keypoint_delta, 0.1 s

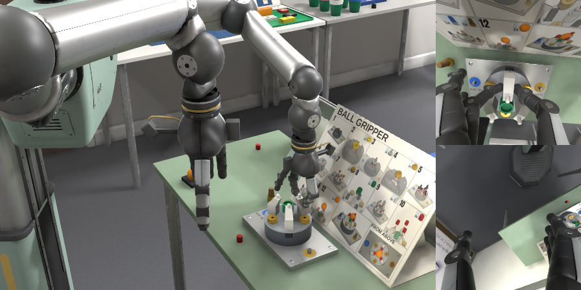R -41 501 792, 0 100 0, 5 0 100, 126, tips 0 -75 145, 23 74 147, 0 74 147, -23 74 147. L 177 793 1210, 0 100 1, 44 1 -90, 13, tips 0 16 144, 23 -78 145, 0 -14 146, -23 -81 144. Base. Camera 897, -2 46 89, 100 4 0

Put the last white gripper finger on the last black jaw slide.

R500500500499499500499500500i500500500 L500500500494500512505500489t500488495i500500500m500518492r500501500 B500500500
